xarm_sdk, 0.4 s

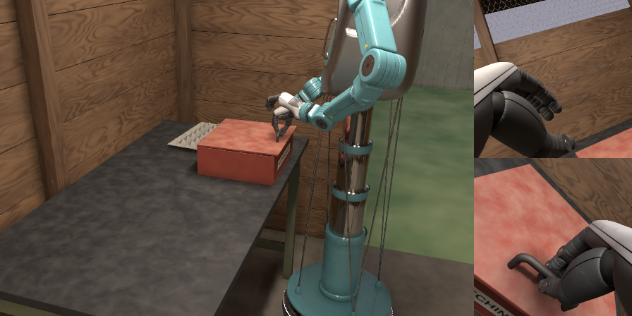R 294 -8 955, 8 0 -100, 100 -2 8, 0, tips 15 42 123, 21 51 125, 5 48 124. L 266 214 1114, 59 -53 -60, -71 1 -70, 32, tips 15 -23 125, 21 -70 125, 4 -70 126. Base. Camera -65 1771 1618, 27 -88 -39, -96 -29 1
right.set_servo_cartesian([294.4, -7.6, 955.5, 175.3, 0.0, 89.1])
right.set_gripper_position(0)
right.move_thumb(15.3, 42.0, 123.4)
right.move_index(21.4, 50.6, 125.2)
right.move_middle(4.9, 47.6, 124.1)
left.set_servo_cartesian([266.0, 213.6, 1114.0, -130.6, -22.1, -114.1])
left.set_gripper_position(280)
left.move_thumb(14.8, -23.5, 124.5)
left.move_index(20.5, -70.1, 125.3)
left.move_middle(4.4, -70.2, 125.6)
base.move(0.0, 0.0, 0.0)

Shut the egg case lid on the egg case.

right.set_servo_cartesian([293.3, -8.0, 948.9, 175.3, 0.0, 89.3])
right.move_thumb(16.3, 61.7, 114.5)
right.move_index(19.1, 32.4, 116.2)
right.move_middle(4.5, 42.4, 120.9)
left.set_servo_cartesian([265.7, 213.5, 1114.1, -130.6, -22.1, -114.1])
left.set_gripper_position(279)
left.move_thumb(14.7, -22.9, 124.5)
left.move_index(20.6, -70.1, 125.3)
left.move_middle(4.4, -70.3, 125.5)
